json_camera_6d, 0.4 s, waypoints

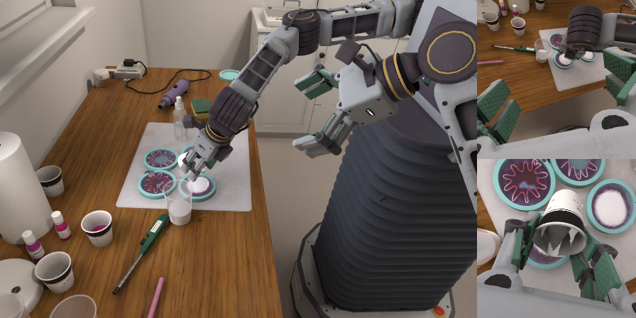R -105 16 854, -39 52 76, 60 -48 64, 53. L 109 -69 563, -70 28 66, 10 -87 48, 112. Camera 635, 6 -78 -63
{"right": {"position": [-0.105, 0.016, 0.854], "rotation": [-0.693, -0.710, 0.126, 0.604, -0.476, 0.639], "gripper": 0.053}, "left": {"position": [0.109, -0.069, 0.563], "rotation": [-0.705, -0.404, -0.583, 0.103, -0.872, 0.479], "gripper": 0.112}}

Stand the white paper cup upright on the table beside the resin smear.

{"right": {"position": [-0.054, 0.025, 0.769], "rotation": [-0.580, -0.595, 0.557, 0.809, -0.338, 0.481], "gripper": 0.052}, "left": {"position": [0.109, -0.069, 0.563], "rotation": [-0.704, -0.405, -0.583, 0.103, -0.871, 0.480], "gripper": 0.112}}
